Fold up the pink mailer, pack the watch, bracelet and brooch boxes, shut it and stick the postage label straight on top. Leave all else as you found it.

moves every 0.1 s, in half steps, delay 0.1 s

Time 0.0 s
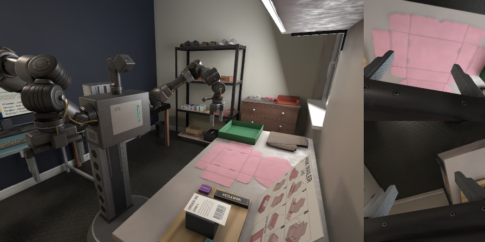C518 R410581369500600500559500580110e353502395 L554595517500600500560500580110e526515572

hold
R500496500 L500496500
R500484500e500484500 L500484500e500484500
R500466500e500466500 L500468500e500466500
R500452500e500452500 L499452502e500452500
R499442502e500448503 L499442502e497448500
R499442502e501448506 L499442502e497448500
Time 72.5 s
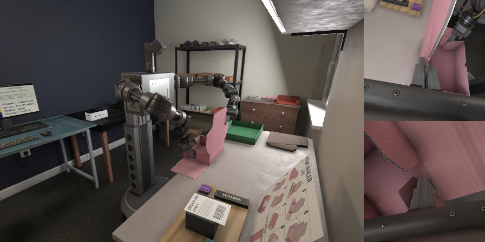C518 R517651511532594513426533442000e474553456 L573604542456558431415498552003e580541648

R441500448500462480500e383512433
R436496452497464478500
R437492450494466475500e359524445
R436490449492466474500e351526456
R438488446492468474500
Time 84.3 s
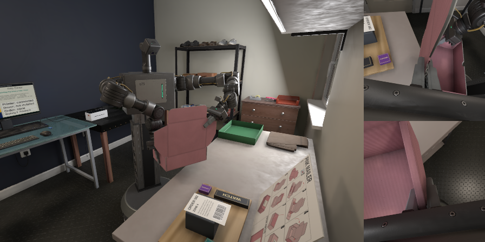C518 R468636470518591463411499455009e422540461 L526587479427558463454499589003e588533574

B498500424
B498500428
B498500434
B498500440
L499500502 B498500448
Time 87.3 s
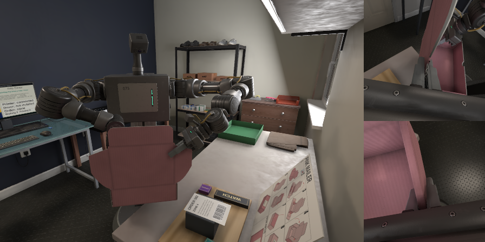C518 R435636413508591459402499480009e384540418 L493587406420558484480499598003e577533476

R506494502 L500500503 B500500561
R507496500 B500500567
B500500571
B500500576
B500500579
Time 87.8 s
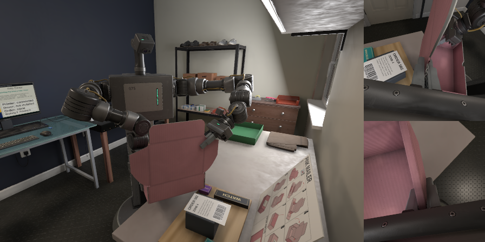C518 R468636417518591463410499456009e417540409 L526587425427558464455499589003e588533515

B500500581
B500500583
R504496501 B500500583
L497500500 B500500582
B500500582
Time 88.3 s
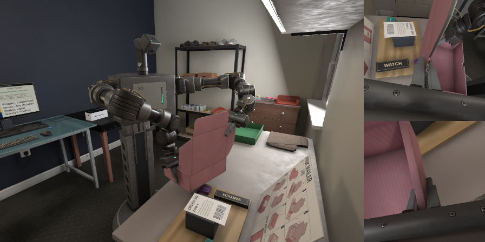C518 R500636431527591469426499433009e450540409 L554587455439558445432499574003e590533553

R503494502500498497500 B500500580
B500500575
B500500571
R502496501 B500500567
B500500563
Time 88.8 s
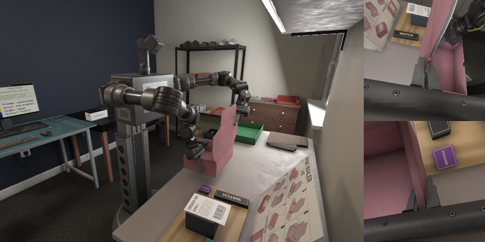C518 R529636454535591478448499414009e487540419 L573587493458557430414499551003e580533598

L495500496 B500500556
R500496503 B500500548
B500500541
B500500534
R502496501 L498500493 B500500526
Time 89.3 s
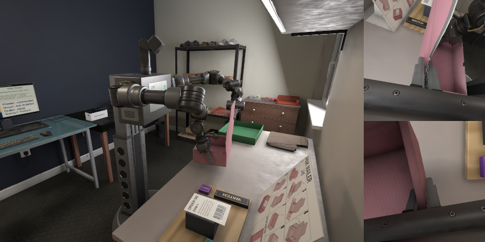C518 R543636473538591485465499406009e510540432 L580587520472558423406499534003e565533626

B500500518
R502496501 L498500493 B500500509
hold
hold
hold
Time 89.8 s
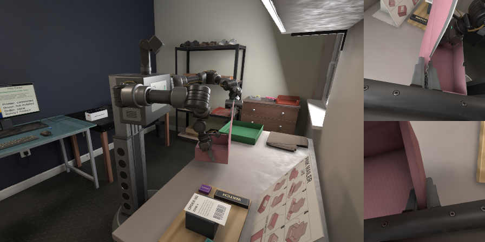C518 R546636478539591487470499405009e516540436 L581587526475558422405499530003e560533633

hold
hold
R525502476501500496500 L524506468500502500500
R551508448501502496500 L551512438500504500500
R568516429502504497500 L569518417500506500500
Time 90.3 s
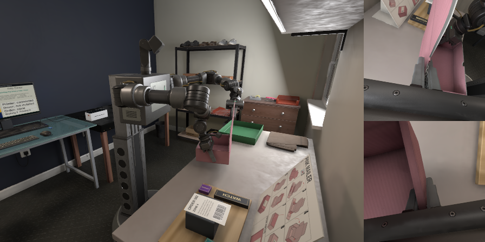C518 R550637474539591486469499405009e515541432 L585587521474557422405499531003e563533626

R566526429502504497500 L567526418
R548546449502504497500 L550548437500502500500
R529564474e494548495 L532568461499502502500
R513564492 L513572482
R507548500 L504556491
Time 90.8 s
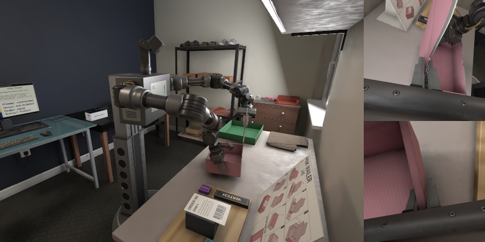C518 R560649462539591486466500406009e512550427 L596600508472558423406499534003e568540606

R503526502 L498534496
L496514495500500500500
hold
hold
hold
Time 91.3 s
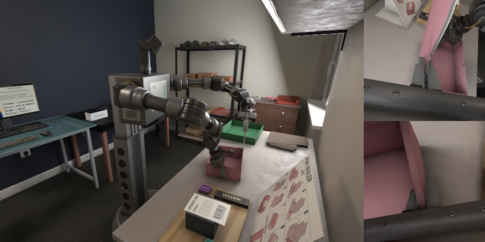C518 R560653462537592487466500406009e511552427 L596603508472558423406500534003e568542605

R506496502497500490510
R504494501497500490517
R504494501
R501498498498498493500
R501494498 L500498500
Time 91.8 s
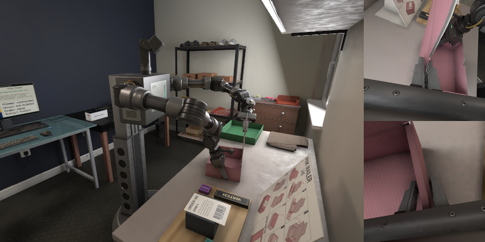C518 R561652463540591486467501406026e511552427 L596604508472558423406499534003e568543605

R500482497
R500448500
R499414502501500498500
R497392500
R495392494500502500507e490418487
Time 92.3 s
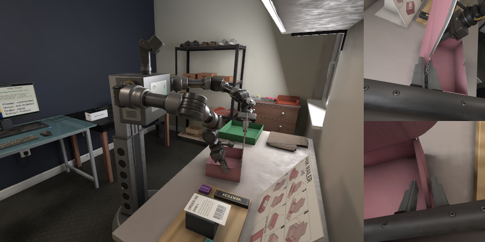C518 R561638463542590487467501406026e510542424 L596604508472558423406499534003e568543605

R481412468502502504500e478424473
R467440440503504510516e460446450
R456468415504506511500e441470426
R450490403506508512510e436486425
R452500397505508514500e432494427
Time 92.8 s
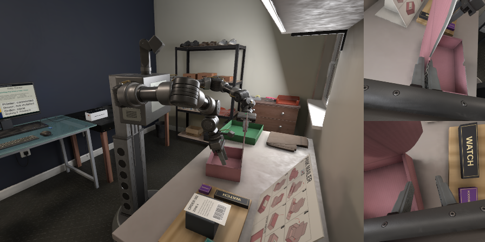C518 R553624448536593488463502407051e500530412 L596604508472558423406499534003e568543605

R459502397505506514510e432500431
R481500398506506515500e444500448
R504502401506508515507
R533516410505508514500
R550534427504506511500
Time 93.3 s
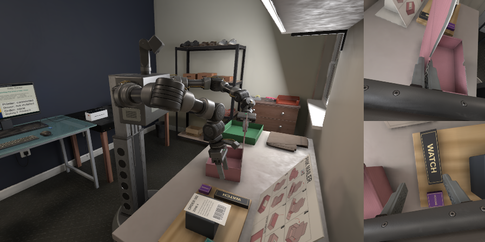C518 R549625425525596490458502409068e489530401 L596604508472558423406499534003e568543605

R542564454502504507500
R523584480
R505566496
hold
hold
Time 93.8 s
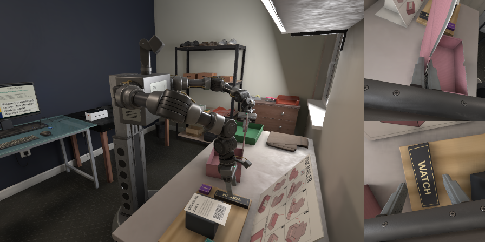C518 R556639417520598491456501410068e493540403 L596604508472558423406499534003e568543605

R499500502
hold
R500518500500502500500
R500544500
R499562502500502500500
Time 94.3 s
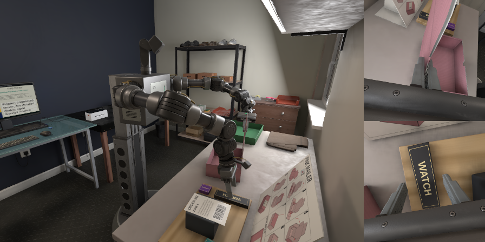C518 R556641417520598491455501411068e493541403 L596604508472558423406499534003e568543605

R499556502
R502536501
R500516500
R500504500
hold
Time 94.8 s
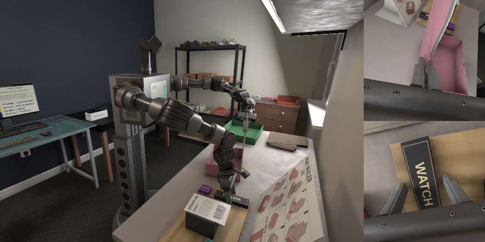C518 R556651417520598491455501411068e495549405 L596604508472558423406499534003e568543605

R499500502500500500472
hold
hold
R500498500
hold
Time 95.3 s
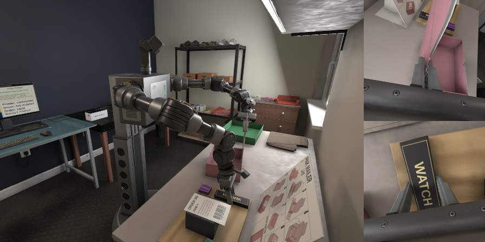C518 R556651417520598491455501411044e495549405 L596604508472558423406499534003e568543605

hold
R500498500500500500495
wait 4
R499470502
R497438500e493452490
R497402500
R491390506
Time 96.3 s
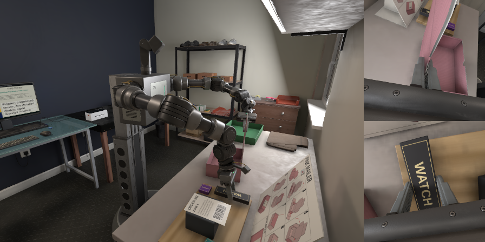C518 R556641418520597491455501411044e493541404 L596604508472558423406499534003e568543605

R474400525500498500500
R453424550500496500500
R449458579499492502500
R459482602500490503500e520482520
R486498619500490503500e550488547
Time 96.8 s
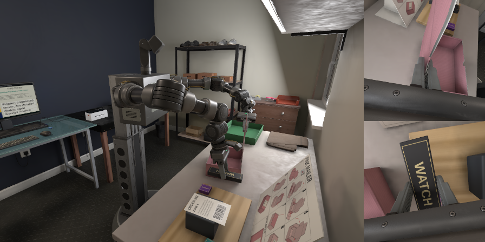C518 R547625431521597492459501409044e491530403 L596604508472558423406499534003e568543605

R509500622500492500500
R526502622500492500500
R532502621500492500500
R540508617500492500500
R543514612501494498500
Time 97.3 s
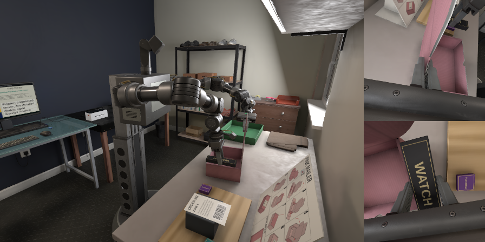C518 R553626461521598493465500406044e507531421 L596604508472558423406499534003e568543605

R554526605e559520599
R556534592e551528596
R540526560500498500500
hold
hold
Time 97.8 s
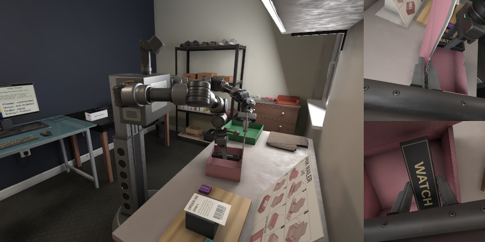C518 R563631479521598493467501406044e517536439 L597604508472557423406499534003e568543605

hold
hold
hold
R502538501
R501576498
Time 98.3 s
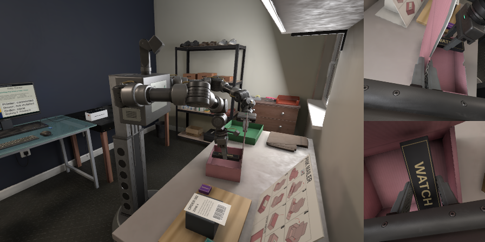C518 R563633479521598494467501406044e517537439 L596604508472558423406499534003e568543605

R498602499
R501594498
R502572501
R500550500
R499524502
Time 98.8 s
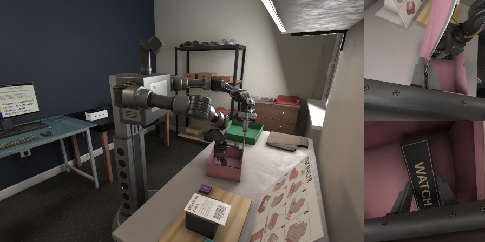C518 R563653479521598494467501406044e518552442 L596604508472558423406499534003e568543605

R499510502500500500514
R500500500
hold
hold
hold
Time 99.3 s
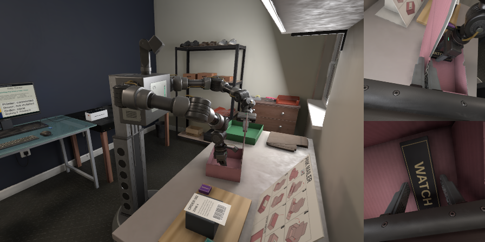C518 R563655479521598494467501406058e518553442 L596604508472558423406499534003e568543605

hold
R498452499
R497404500e499426484
R498374499e496406482
R495380494500498500503e490406480
R485402466500490500500e476426455
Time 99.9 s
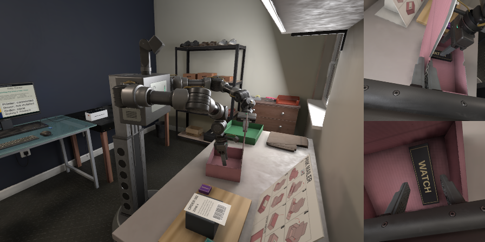C518 R563634479522597494468501405058e517538439 L596604508472558423406499534003e568543605

R473430432500480497504e459444424
R465464404500472497500
R458486389501468496500
R455500386502466497500
R455502386502466497503
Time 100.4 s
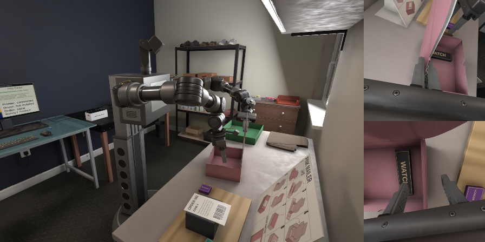C518 R554625457525597499490502401062e503530415 L596604508472558423406499534003e568543605

R456502385500464497500e407498403
R457500388500466497500e405498414
R457500388501466496500e401502421
R458500386501466496504e400502430
R460502383501464496500e406506442
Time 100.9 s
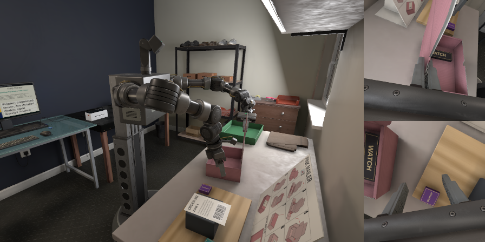C518 R544625429527596508519502402069e479530394 L596604508472558423406499534003e568543605

R462502384501464496500e415508454
R465500384501464496500
R465500384501466496504e427516468
R466500382500466497500e441516476
R466502382500466497500e458514483
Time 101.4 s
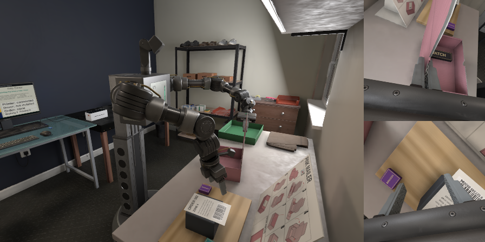C518 R536626403527595516544502410073e463532386 L596604508472558423406499534003e568543605

R469500382498464496500e471512488
R466502382501464496503e486514492
R467502383501464496500e506520499
R466504385501466496500
R468516386500466497500
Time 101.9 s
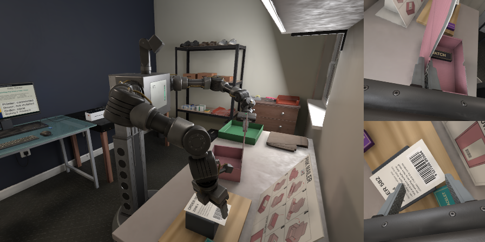C518 R527626371524594525571501429076e459537383 L596604508472558423406499534003e568543605

R471528391498468496500
R481560421498476496500
R491586456498486499503
R496570485
R498534496
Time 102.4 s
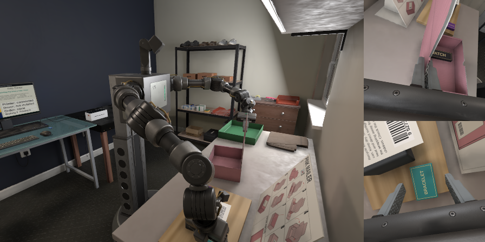C518 R523639355521593529582500443076e472548389 L596604508472558423406499534003e568543605

hold
R499500502498500499500
hold
hold
hold
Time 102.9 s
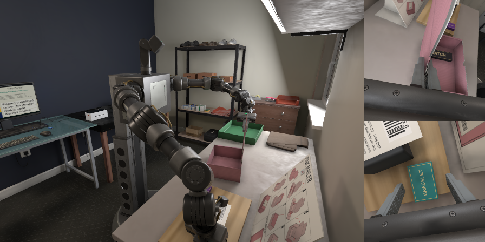C518 R523641355521593529582499443079e473552390 L596604508472558423406499534003e568543605

R500498500
hold
hold
R495524504500502500500
R491548508
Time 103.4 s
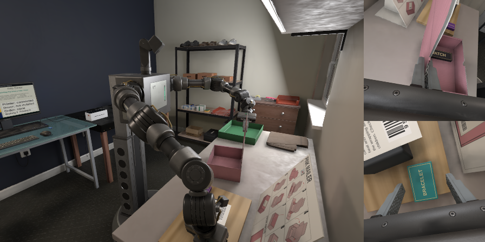C518 R523642355521593529582499442079e473552390 L596604508472558423406499534003e568543605

R491554506500502500500
R496542502
R500522500
hold
hold
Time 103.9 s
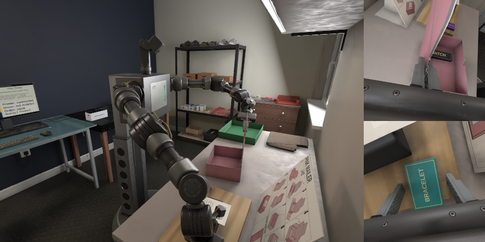C518 R522650356522593528581499442079e473559391 L596604508472558423406499534003e568543605

R499500502500500500471
hold
hold
hold
hold
